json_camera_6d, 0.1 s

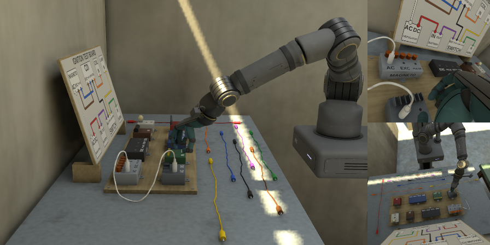R -11 81 1151, -20 97 11, -64 -21 74, 13, tips 14 21 90, 14 57 91, 6 37 62. Base. Camera 470, 1 -97 -26
{"arm": {"position": [-0.011, 0.081, 1.151], "rotation": [-0.744, -0.079, -0.663, -0.638, -0.210, 0.741], "gripper": 0.013, "thumb": [0.014, 0.021, 0.090], "index": [0.014, 0.057, 0.091], "middle": [0.006, 0.037, 0.062]}, "base": [0.000, 0.000, 0.000]}

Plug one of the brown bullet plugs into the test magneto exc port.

{"arm": {"position": [0.000, 0.026, 1.144], "rotation": [-0.745, -0.077, -0.662, -0.637, -0.210, 0.741], "gripper": 0.012, "thumb": [0.014, 0.022, 0.090], "index": [0.015, 0.057, 0.091], "middle": [0.006, 0.036, 0.061]}, "base": [0.000, 0.000, 0.000]}
